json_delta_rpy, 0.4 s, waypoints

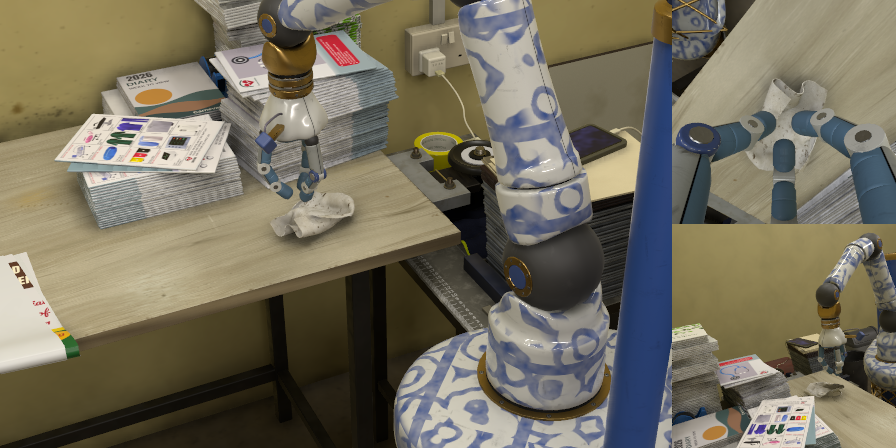R 451 -171 848, -1 1 -100, 87 -50 -1, 15, tips 0 -16 147, 14 8 147, -13 8 147. Camera -121 1049 1648, 33 -77 -54, -93 -37 -4

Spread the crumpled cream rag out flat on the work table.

{"arm": {"position": {"x": 16.9, "y": -26.8, "z": -47.0}, "rotation": {"roll": -0.3, "pitch": -0.4, "yaw": -7.3}, "thumb": {"thumb_x": 0.0, "thumb_y": 0.1, "thumb_z": 0.0}, "index": {"index_x": -0.1, "index_y": -0.2, "index_z": 0.0}, "middle": {"middle_x": -0.4, "middle_y": 0.4, "middle_z": -0.2}}}
